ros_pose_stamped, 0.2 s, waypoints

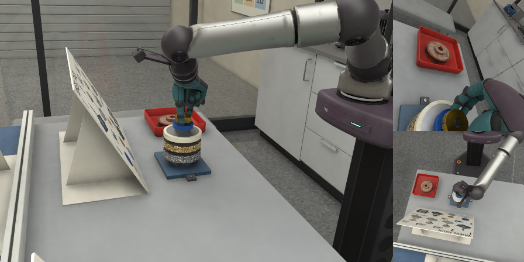R 572 -90 140, 0 0 -100, -61 -79 0, 33, tips 11 22 124, 25 70 126, 6 71 126, -10 43 56, -22 42 51. Base. Camera 935 792 504, -38 -84 -39, -92 40 5
pose: {position: {x: 0.5720, y: -0.0897, z: 0.1396}, orientation: {x: 0.947, y: -0.321, z: 0.003, w: 0.001}}
gripper: {position: 0.0329}
thumb: {thumb_x: 0.0108, thumb_y: 0.0222, thumb_z: 0.1239}
index: {index_x: 0.0246, index_y: 0.0697, index_z: 0.1256}
middle: {middle_x: 0.0063, middle_y: 0.0705, middle_z: 0.1256}
ring: {ring_x: -0.0099, ring_y: 0.0431, ring_z: 0.0561}
little: {little_x: -0.0218, little_y: 0.0418, little_z: 0.0505}
base: {forward: 0.0000, left: 0.0000, turn_left: 0.000}

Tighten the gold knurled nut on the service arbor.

pose: {position: {x: 0.5712, y: -0.0889, z: 0.1400}, orientation: {x: 0.946, y: -0.325, z: 0.002, w: -0.001}}
gripper: {position: 0.0178}
thumb: {thumb_x: 0.0229, thumb_y: 0.0632, thumb_z: 0.1069}
index: {index_x: 0.0201, index_y: 0.0434, index_z: 0.1158}
middle: {middle_x: 0.0053, middle_y: 0.0485, middle_z: 0.1166}
ring: {ring_x: -0.0100, ring_y: 0.0433, ring_z: 0.0561}
little: {little_x: -0.0215, little_y: 0.0418, little_z: 0.0505}
base: {forward: 0.0001, left: 0.0000, turn_left: 0.000}
